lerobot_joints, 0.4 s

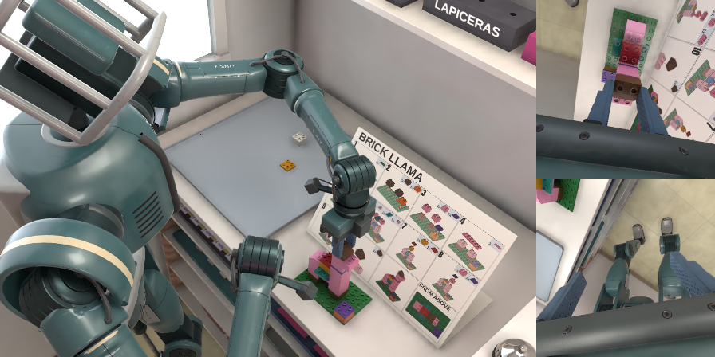R joints 50 38 -59 132 -106 98 -95, 298 -77 214, -7 26 -96, -5 -96 -26, 110. L joints 81 25 -92 91 -98 84 -159, 472 79 179, -1 0 -100, 71 70 -1, 30. Torso joints 490. Base. Camera 347 -661 1120, -3 70 -71, 100 3 -1
{"right_j1.pos": 49.9, "right_j2.pos": 38.0, "right_j3.pos": -59.3, "right_j4.pos": 132.2, "right_j5.pos": -105.6, "right_j6.pos": 97.6, "right_j7.pos": -94.8, "right_grip.pos": 100, "left_j1.pos": 81.3, "left_j2.pos": 25.4, "left_j3.pos": -92.2, "left_j4.pos": 91.1, "left_j5.pos": -97.6, "left_j6.pos": 84.4, "left_j7.pos": -159.3, "left_grip.pos": 27, "t1.pos": 489.7, "forward.pos": 0.0, "left.pos": 0.0, "turn_left.pos": 0.0}

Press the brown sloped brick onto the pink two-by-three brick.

{"right_j1.pos": 49.9, "right_j2.pos": 38.0, "right_j3.pos": -59.2, "right_j4.pos": 131.8, "right_j5.pos": -105.5, "right_j6.pos": 97.6, "right_j7.pos": -95.1, "right_grip.pos": 100, "left_j1.pos": 80.1, "left_j2.pos": 25.2, "left_j3.pos": -92.9, "left_j4.pos": 90.1, "left_j5.pos": -98.6, "left_j6.pos": 83.2, "left_j7.pos": -159.9, "left_grip.pos": 0, "t1.pos": 489.4, "forward.pos": -0.2, "left.pos": -0.1, "turn_left.pos": 0.0}
